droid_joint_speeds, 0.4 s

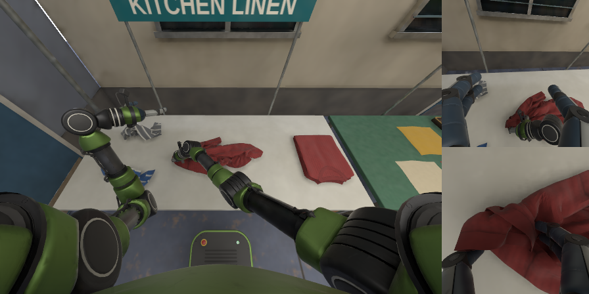R joints -39 38 41 40 -52 83, 595 246 807, 35 13 -93, 34 -94 0, 67, tips 0 -41 145, 12 40 146, -12 47 146. L joints 29 22 130 73 -105 80, 588 298 1235, 87 -15 -47, -17 -99 0, 111, tips 0 65 145, 12 -63 146, -12 -63 147. Torso joints 648. Base. Head 0 55. Camera 106 3 1643, 57 0 -82, 0 -100 0

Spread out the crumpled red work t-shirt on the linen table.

[0.00, -0.02, 0.05, -0.01, -0.02, 0.02, 0.68, 0.000, 0.004, 0.000, 0.000, -0.013, 0.001, 0.000, -0.014, -0.003, 0.00, 0.00, 0.00, 0.00, 0.00, 0.00, 0.12, 0.000, 0.000, 0.000, 0.000, 0.000, 0.000, 0.000, 0.000, 0.000, 0.000, 0.000, 0.000, 0.000, 0.00, 0.00]
